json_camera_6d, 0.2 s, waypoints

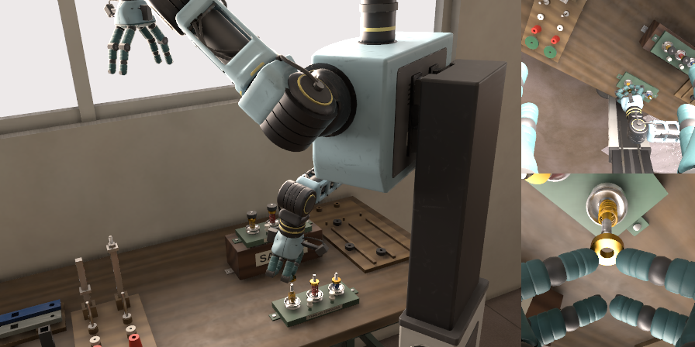R 54 251 1193, -12 89 45, -37 38 -85, 10, tips 19 -13 110, 19 13 109, -19 9 107, -19 -9 107. L -265 -245 1100, 5 93 37, 59 -33 73, 112, tips 19 66 131, 19 -66 131, -19 -66 131, -19 66 131. Base. Camera 777, -5 -93 -37
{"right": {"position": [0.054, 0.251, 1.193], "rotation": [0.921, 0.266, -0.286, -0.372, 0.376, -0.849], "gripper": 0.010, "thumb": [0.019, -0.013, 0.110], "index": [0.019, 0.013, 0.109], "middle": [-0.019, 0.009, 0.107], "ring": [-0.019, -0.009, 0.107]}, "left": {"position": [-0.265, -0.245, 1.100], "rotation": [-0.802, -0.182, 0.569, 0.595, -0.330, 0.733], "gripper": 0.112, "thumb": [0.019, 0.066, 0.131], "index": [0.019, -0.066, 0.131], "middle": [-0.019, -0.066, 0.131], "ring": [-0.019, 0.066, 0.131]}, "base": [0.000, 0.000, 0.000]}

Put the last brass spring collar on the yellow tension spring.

{"right": {"position": [0.055, 0.263, 1.198], "rotation": [0.921, 0.266, -0.286, -0.372, 0.376, -0.849], "gripper": 0.000, "thumb": [0.019, -0.011, 0.108], "index": [0.019, 0.009, 0.106], "middle": [-0.019, 0.009, 0.108], "ring": [-0.019, -0.008, 0.107]}, "left": {"position": [-0.265, -0.246, 1.101], "rotation": [-0.802, -0.183, 0.568, 0.595, -0.329, 0.733], "gripper": 0.112, "thumb": [0.019, 0.066, 0.131], "index": [0.019, -0.066, 0.131], "middle": [-0.019, -0.066, 0.131], "ring": [-0.019, 0.066, 0.131]}, "base": [0.000, 0.000, 0.000]}
